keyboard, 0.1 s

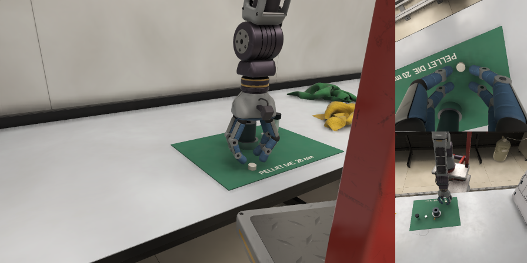R 122 267 587, 0 100 0, -99 0 -17, 30, tips 18 -23 147, 18 23 146, -18 23 147, -18 -22 147. Base. Camera 298, 0 34 94, 100 0 0

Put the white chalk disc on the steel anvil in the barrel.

> f6 x8 thumb 0 2 0 index 0 -2 0 middle 0 -1 0 ring 0 2 0
